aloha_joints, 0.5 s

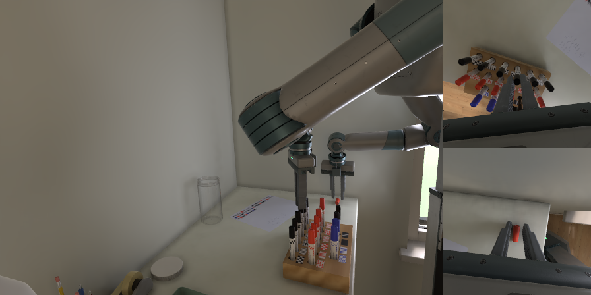R joints -39 2 25 123 5 -87 94, 115 -439 31, -8 -19 -98, -92 38 0, 26. L joints 60 4 -106 111 56 -85 118, 338 -79 159, 0 0 -100, 10 -100 0, 16. Torso joints 920. Base. Camera 476 742 530, 12 -97 -21, -99 -11 -8
[1.053, 0.077, -1.855, 1.939, 0.971, -1.486, 2.063, 0.12, -0.687, 0.037, 0.431, 2.140, 0.089, -1.522, 1.637, 0.21, 0.920, 0.000, 0.000, 0.000]

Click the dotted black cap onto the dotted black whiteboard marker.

[1.038, 0.065, -1.863, 1.902, 0.960, -1.470, 2.049, 0.00, -0.679, 0.035, 0.430, 2.090, 0.084, -1.477, 1.631, 0.21, 0.920, 0.000, 0.000, 0.000]
